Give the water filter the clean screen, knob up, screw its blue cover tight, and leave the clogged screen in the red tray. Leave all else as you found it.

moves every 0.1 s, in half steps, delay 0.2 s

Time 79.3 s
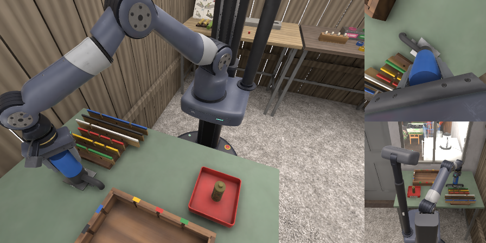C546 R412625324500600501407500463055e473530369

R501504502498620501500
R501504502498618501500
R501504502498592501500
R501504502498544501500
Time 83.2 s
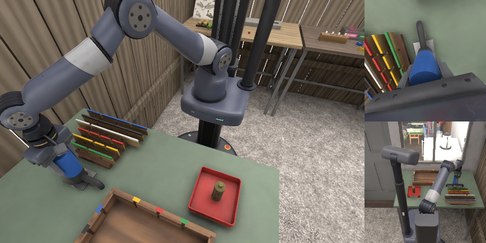C546 R412625324500600500454500411055e473530369

R501504502500614500500
R501504502500612500500
R501506502500612500500
R501506502499604498500
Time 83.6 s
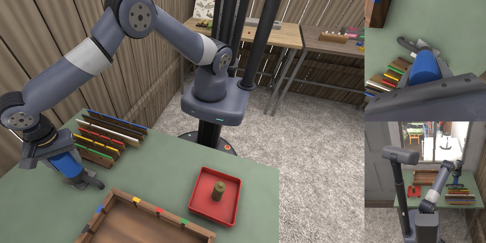C546 R412625324500600500403500476055e473530369

R503506501499568498500
R501504504500530500500
hold
hold
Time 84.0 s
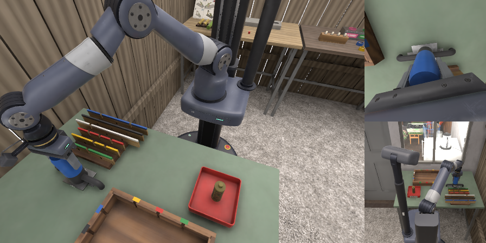C546 R412625324500600500403500523055e473530369

R501504502500506500512
hold
hold
hold
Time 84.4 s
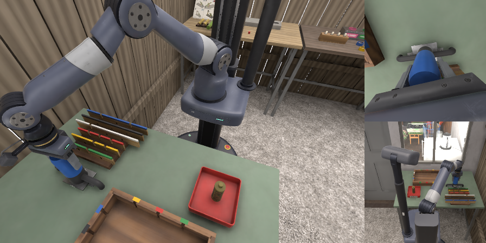C546 R412626324500600500403500525067e473530369

hold
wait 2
R503474501500500500540
R503442501500500500540
R500420500500500500539
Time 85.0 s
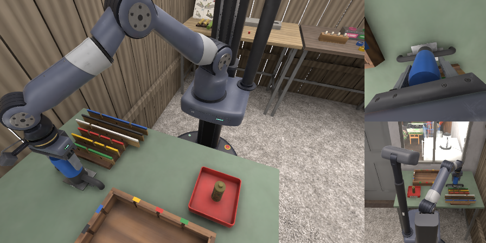C546 R412625324500600500403500526067e473529369

R500414500
R506410504
R518414512
R537434529
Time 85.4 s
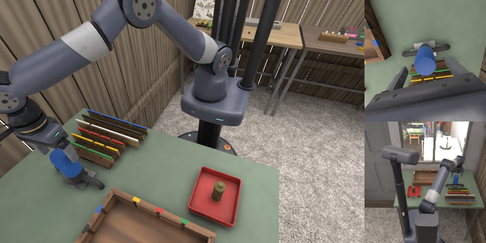C546 R412608324500600500404500526103e478522372

R555458541
R557478542
R549492537
R530500523
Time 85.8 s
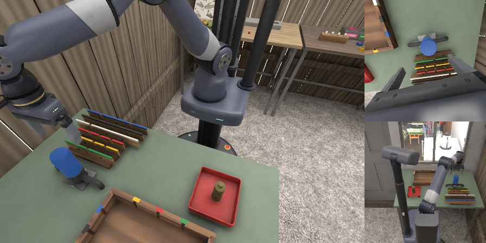C546 R421594330500600500404500526110e487510379

hold
hold
hold
hold
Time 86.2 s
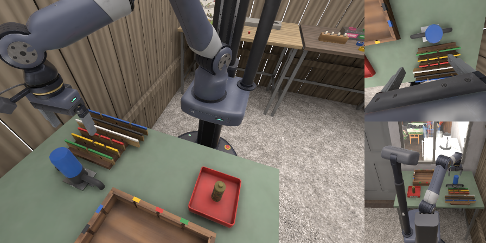C546 R426594334500600500403500526110e490507381

hold
hold
hold
hold
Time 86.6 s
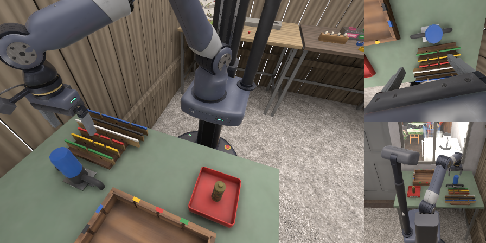C546 R426594334500600500403500526110e490507381

hold
hold
hold
hold
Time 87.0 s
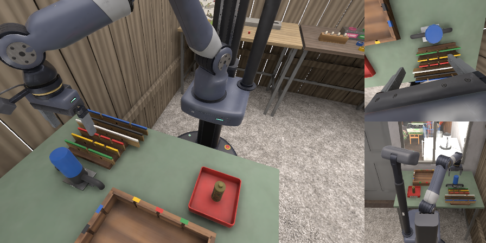C546 R426594334500600500403500526110e490507381

done
